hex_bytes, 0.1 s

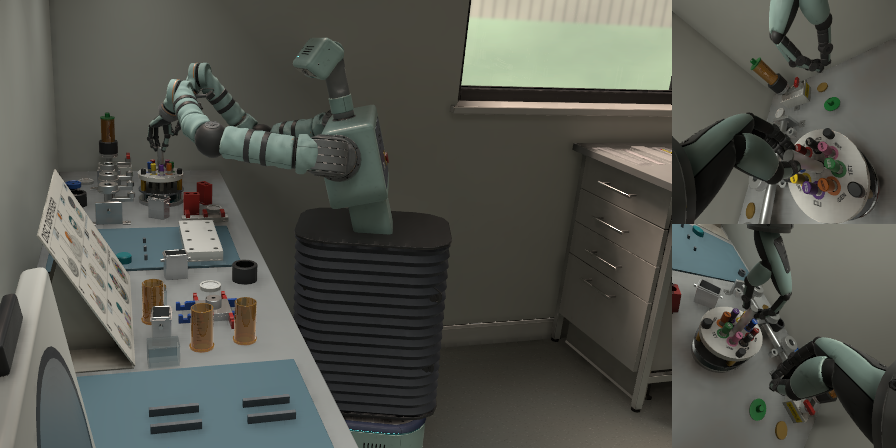R -484 524 2350, 0 100 0, -81 0 -58, 0, tips 14 34 104, 18 45 105, 4 44 104. L -498 545 2214, 1 100 -2, 85 -2 -53, 11, tips 13 -27 104, 20 -51 105, 5 -50 105. Base. Camera 713, 2 32 95, 100 -6 0

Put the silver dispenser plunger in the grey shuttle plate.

800800800800800800FFF8008008008008008008008008008047F985B800800800FFF800800800800800800800800800800800800
